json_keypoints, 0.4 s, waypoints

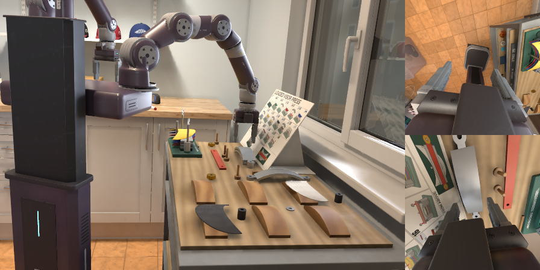R 426 -486 88, -1 0 -100, -41 91 0, 66. L 393 130 290, 0 0 -100, 0 -100 0, 94. Base. Camera -1035 -738 455, 93 27 -24, 30 -95 6
{"right": {"points": [427.3, -486.3, 208.0, 443.7, -525.5, 87.9, 408.8, -446.8, 88.2]}, "left": {"points": [393.2, 129.6, 409.5, 392.9, 72.8, 289.4, 392.9, 186.8, 289.6]}, "base": [0.0, 0.0, 0.000]}

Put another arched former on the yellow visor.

{"right": {"points": [425.0, -486.3, 181.9, 441.8, -526.0, 61.9, 407.4, -447.1, 61.8]}, "left": {"points": [392.5, 130.2, 409.6, 392.4, 73.3, 289.6, 392.4, 187.3, 289.7]}, "base": [0.4, 0.2, -0.001]}
